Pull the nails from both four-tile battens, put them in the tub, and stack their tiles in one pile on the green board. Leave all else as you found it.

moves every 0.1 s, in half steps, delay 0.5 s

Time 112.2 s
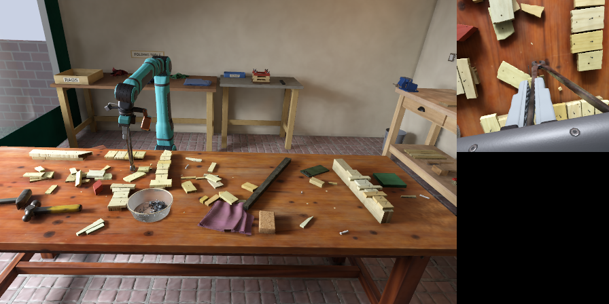C526 R378644579484598508488490599007

R506394453
R510420424
R513444401500498500500
R514466379
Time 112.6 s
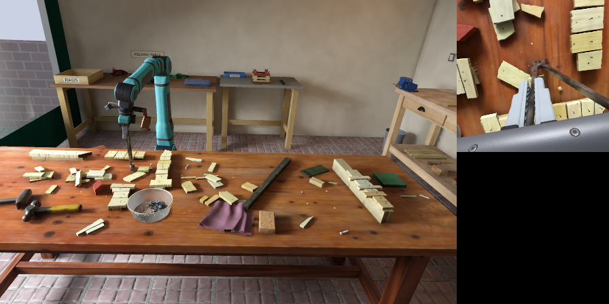C526 R378642579484598508488490599007

R516482365498498500500
R517488356
R519490354498498500500
R518488360
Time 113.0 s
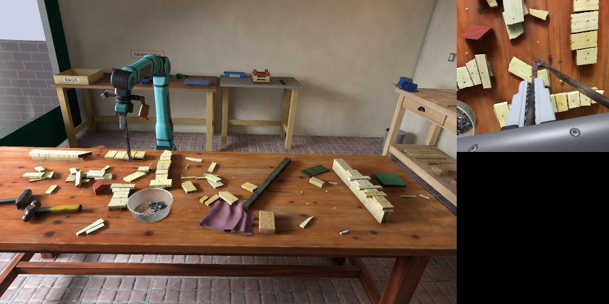C526 R379627571484598508488490599007

R517488369
R513484389
R512480410
R508480436
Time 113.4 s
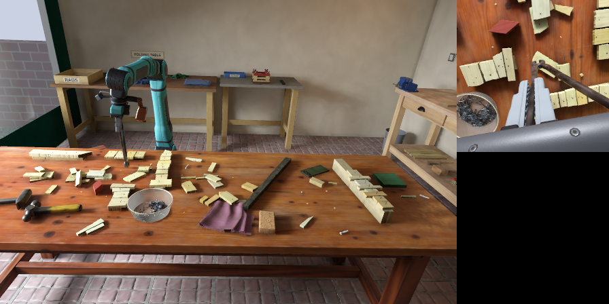C526 R382624547484598507487491599007

R507482459
R503488477
hold
hold
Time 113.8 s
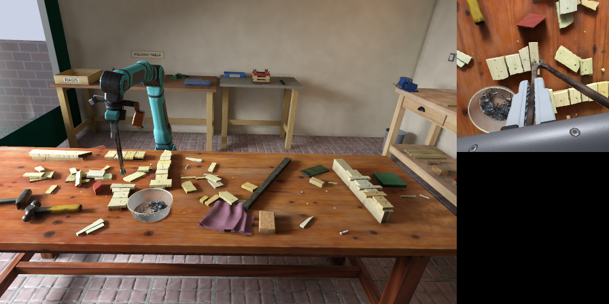C526 R384622528484599507486491599007

hold
hold
R504522503
R509548505502498500500
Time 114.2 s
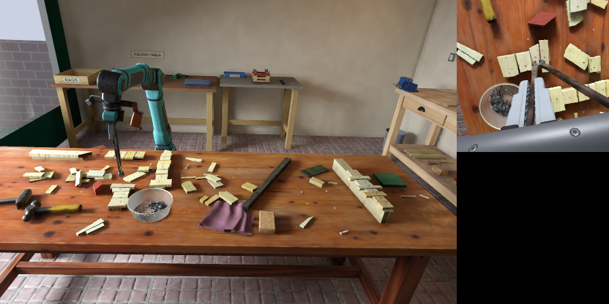C526 R385621523484599507486491599007

R509570505
R504572503
R498560502
R492544501
R486526500
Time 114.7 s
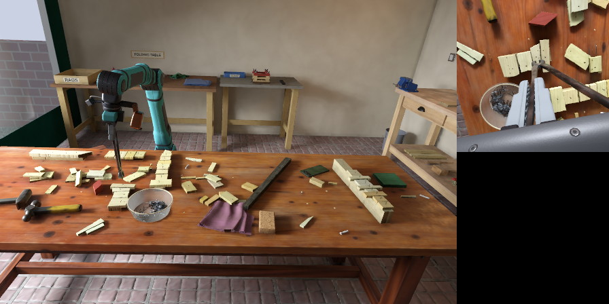C526 R385623522484599507486491599007

R482514500
R480506501
R484502500
hold
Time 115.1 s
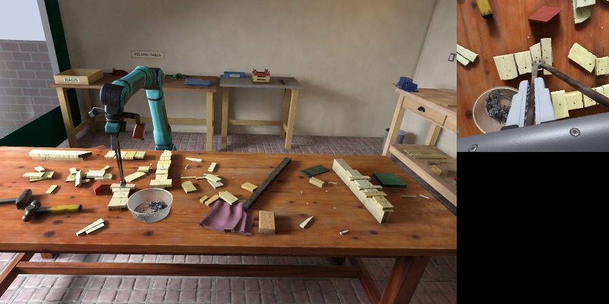C526 R385634522484598507485491599007

R494498501
R498504502
R498508502
R500508502
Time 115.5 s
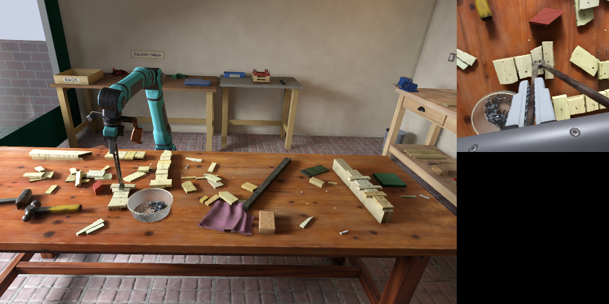C526 R382637522484599507485491598007

R500508502500500500517
hold
hold
hold
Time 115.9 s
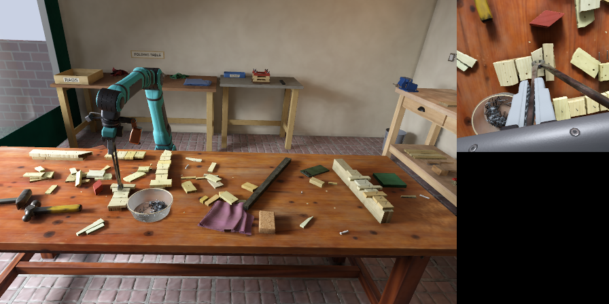C526 R382638522484599507485491598007

R498502502
R496494503
R490484501
R482476500
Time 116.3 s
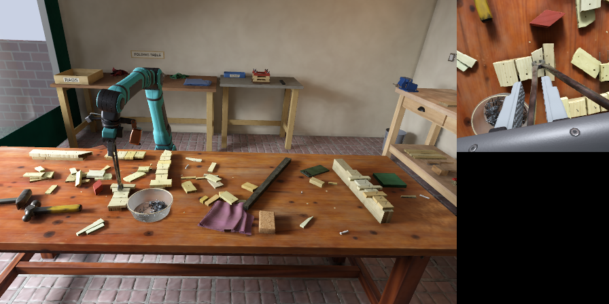C526 R382638522484599507485491598024

R472472500
R466478499
R466484501502500500500
R474486514510502497500
R486488532517504492516
R500488546525506489500
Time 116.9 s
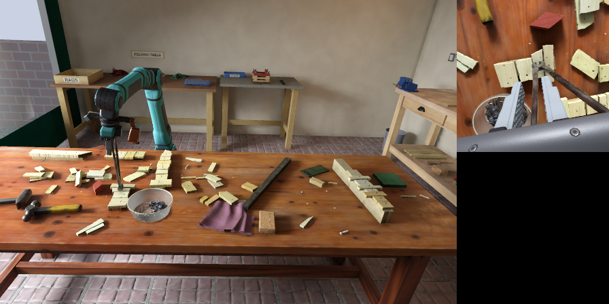C526 R379636522484599507485491598024

R509488551527506488540
R512490541521506491540
R509494525513504494540
R504496512506502497524
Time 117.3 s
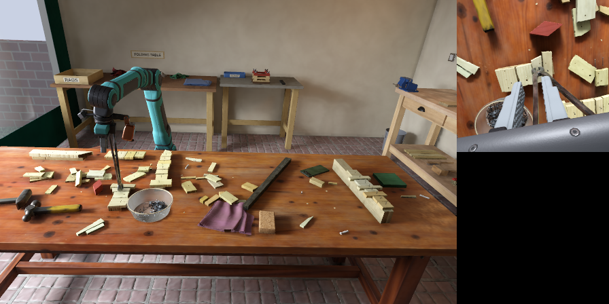C526 R375634522485598509486489598024

R503496506502500500500
R500496502
R504498501
R517502504
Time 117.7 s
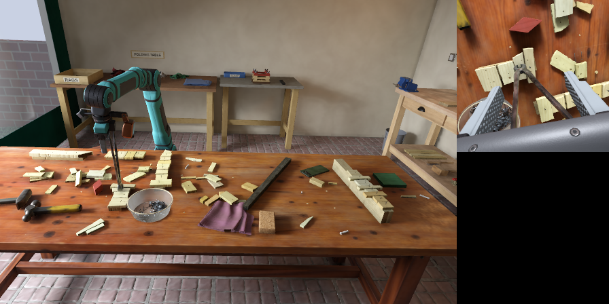C526 R376633529491597522488477597090

R533506506
R542506509
R539506507
R527506504
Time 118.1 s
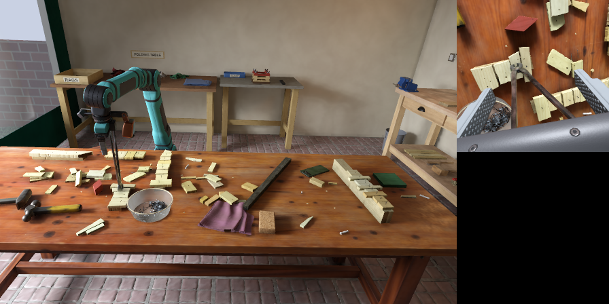C526 R376632530492597523488476596104

hold
R506502503
hold
R501500504500500500460
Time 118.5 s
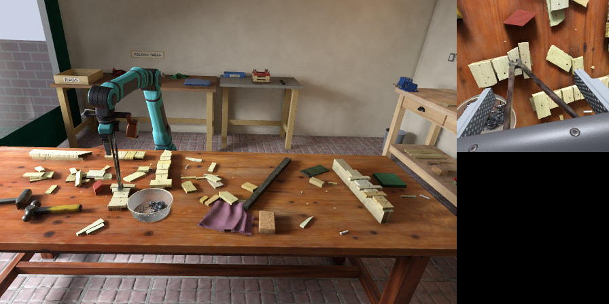C526 R381633530492597523488476596104

R500498502500500500460
R500498502500500500460
R500498502500500500480
hold
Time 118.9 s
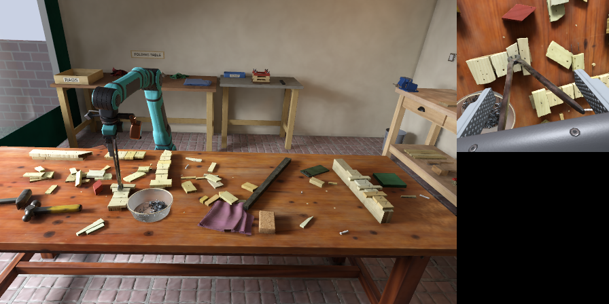C526 R383634530492597523488476596104

R500498502500500500497
hold
hold
R500500502
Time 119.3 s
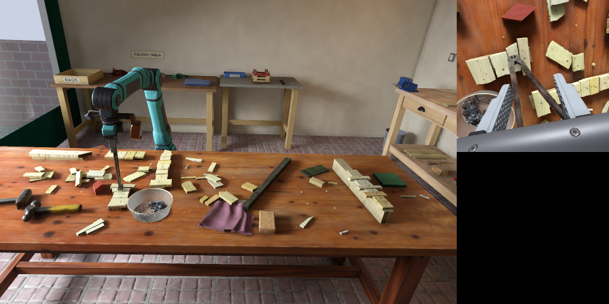C526 R383634530492597523488476596053

R500514502
R500528502
R500530502500500500503
hold
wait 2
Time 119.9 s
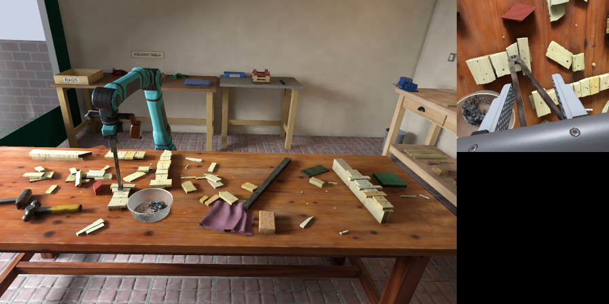C526 R383634530492597523488476596050

hold
hold
R498534516488500498497
R496552527473500496479
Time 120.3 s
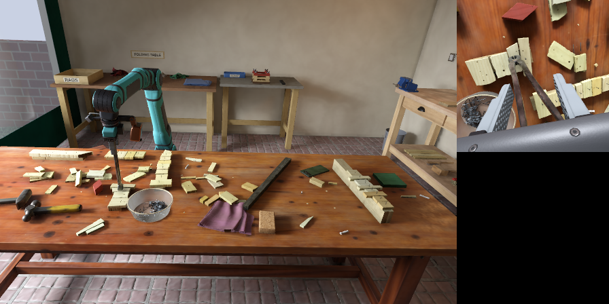C526 R383637530492597523488476596053

R482554529474500487500
R468554518487502480500
R456552504502500473500
R449550497510500468500
R443550496512500466500
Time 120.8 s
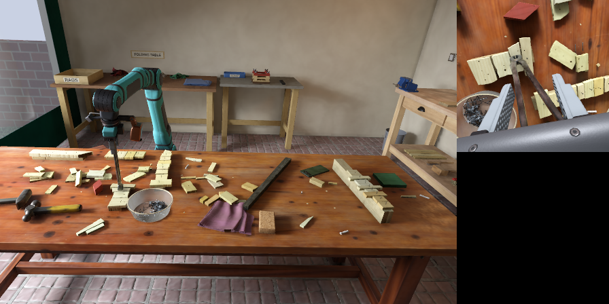C526 R383637531493598516488483598044

R443550498513500464500
R457548498512500472500
R480542503512500486504
R519530508508500511500
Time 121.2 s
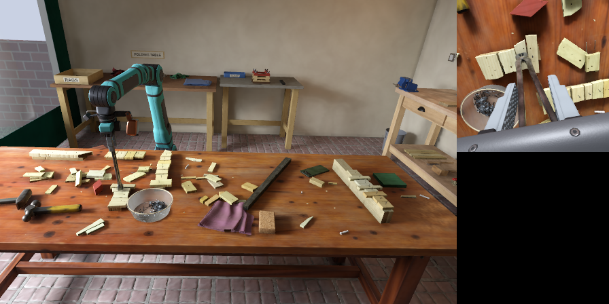C526 R379637533503600507487494599039

R554518513505500534500
R581516515502498548500
R595518517503498554500
R593524516503498552500
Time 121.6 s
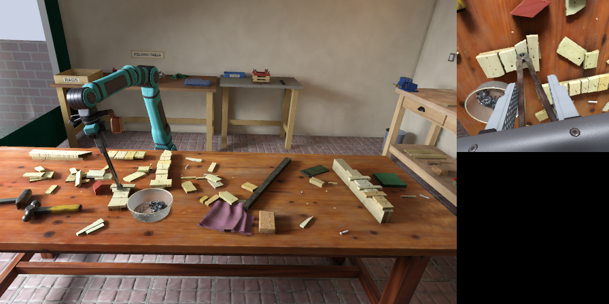C526 R370639532521597509486494599039

R583528515504500546511
R556530513506500531500
hold
hold
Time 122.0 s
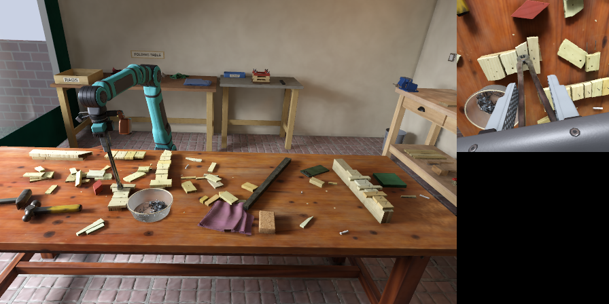C526 R377637533504600507487494599039

R494526503506500499500
R470526500506500485500
R447528497508500471500
R447538495506500471500
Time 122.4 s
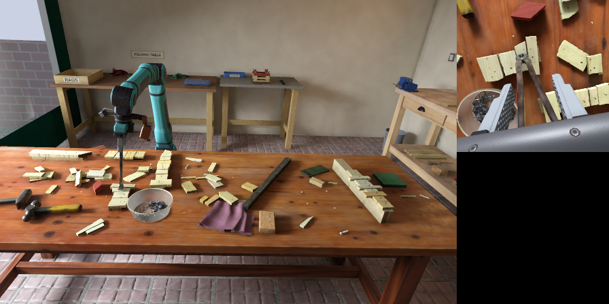C526 R390638534480598506489492599050

R459548495503500479482
R467550496504500481500
R465550497505500479500
R455548496508500473500
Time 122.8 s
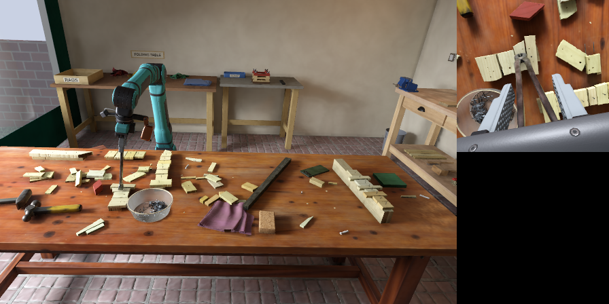C526 R389637534483598506489492599050

R449548495512500470500
R443548496512500466493
R443548496513500464504
R456546500512500472500
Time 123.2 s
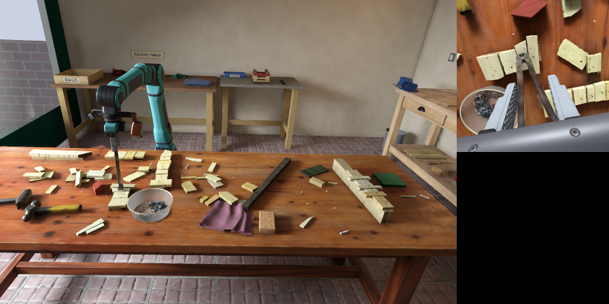C526 R382637533496600505487494599039

R480540501510500487500
R519528508508500511500
R556518513505500534500
R583516515500498548500
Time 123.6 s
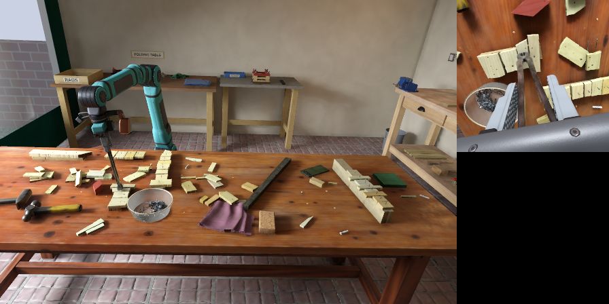C526 R374638532512599507486495599038

R595518517501498554500
R593524516503498552505
R581528515504500546511
R556530513504500532500
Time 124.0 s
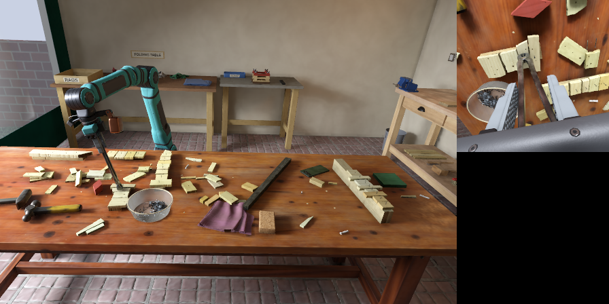C526 R371638531518598508487494599038

R525528507504500516500
R482526500507500491500
R451528497508500473500
R447536495506500471500
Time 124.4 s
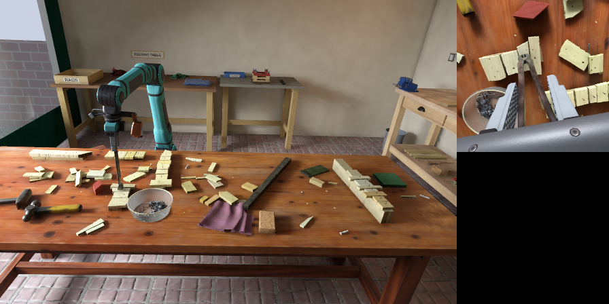C526 R384637533490599504488494599048

R459544495505500477483
R467546496504500481500
R465546497507500479500
R457546496508500473500
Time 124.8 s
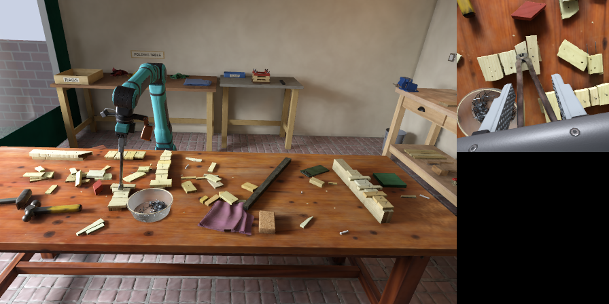C526 R389638534483598505489493599049

R449546497510500470500
R443546496512500466493
R443546496511500464500
R455544498510500472500
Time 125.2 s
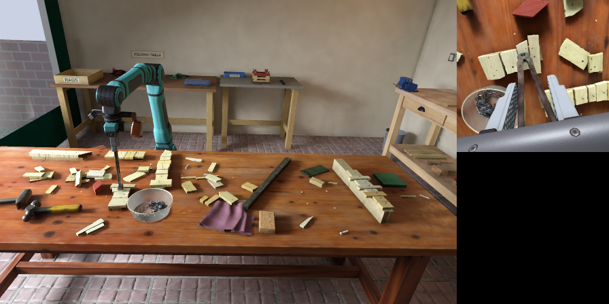C526 R382637533496600504487495599038

R480538501510500487500
R519526508508500511500
R556516513505500534506
R583514517502498548500
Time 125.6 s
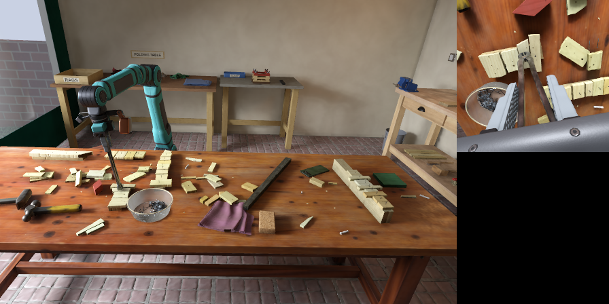C526 R374638532512599506486496599037

R595516517501498554500
R593522518503498552500
R581526515504500546512
R556528513504500532500
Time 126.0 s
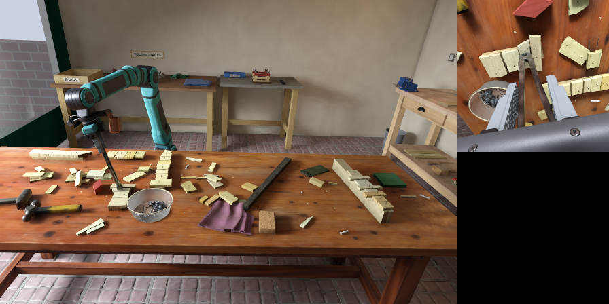C526 R372638531516599506487496599037

R525526507504500516500
R482524498501498490500
R453522492498498472495
R449520485496498470500
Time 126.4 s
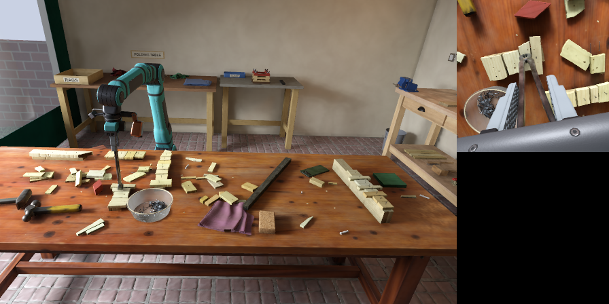C526 R384637533490599503488496599047

R465520480495500478492
R486520474
R499520474
R499520480
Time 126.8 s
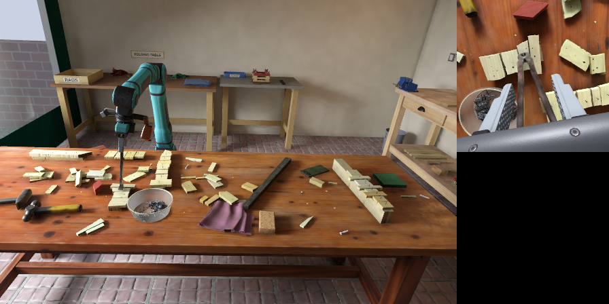C526 R389638534483599502488496599049

R499518490
hold
hold
hold
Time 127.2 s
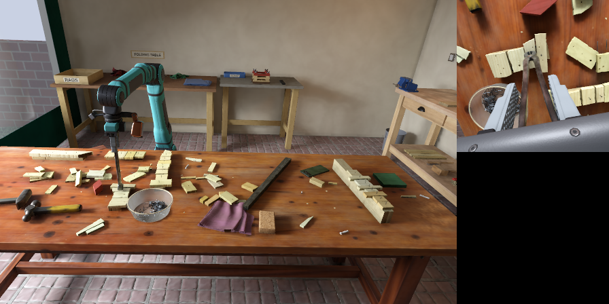C526 R384637530495600499488500599041

R498534500500500502494
R498546500500500502460
R494550501500500500500
R485550496501500492500
R465546493503500479500
R444542489506500467500
